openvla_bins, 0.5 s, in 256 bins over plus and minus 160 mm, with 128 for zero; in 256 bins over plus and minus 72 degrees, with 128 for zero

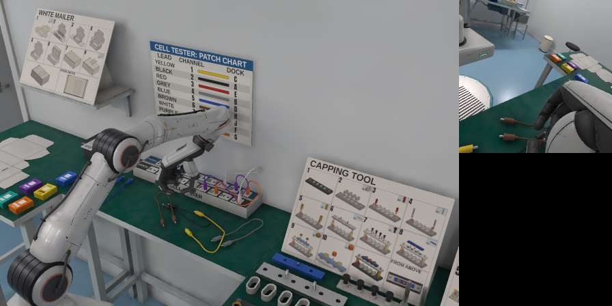R -174 143 1601, -1 95 31, -100 -3 7, 6, tips 25 47 155, 25 87 157, 9 62 105, -14 57 94, -30 56 85. Base. Camera 983, -1 -87 -49

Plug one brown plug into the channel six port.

121 133 132 125 127 127 12 128 128 128 128 128 128 128 128 128 128 128 128 128 128 128 128 128 128
